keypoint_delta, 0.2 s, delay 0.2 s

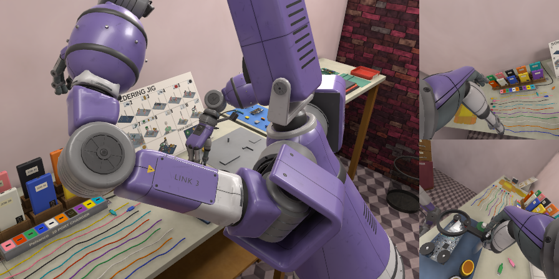R -8 766 1094, 7 99 -13, -65 -6 -75, 11, tips 15 34 124, 24 63 126, 6 57 125, -10 43 56. L -233 336 737, 0 100 0, 94 0 -34, 96, tips 15 12 123, 21 -106 124, 4 -106 125, -13 -107 122. Base. Camera 877, 1 52 85, 100 -3 0

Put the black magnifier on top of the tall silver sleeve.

R500501500503500503498499497t500497500i500503500m500502500r500500500 L500500500
